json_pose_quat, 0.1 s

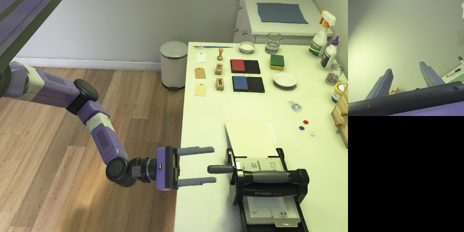R 262 -549 259, -7 -94 34, -92 -7 -39, 66. Camera -165 -495 863, 70 6 -71, 8 -100 -1
{"arm": {"position": [0.262, -0.549, 0.259], "rotation": [0.470, 0.291, -0.493, 0.672], "gripper": 0.066}}

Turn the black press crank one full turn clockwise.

{"done": true}
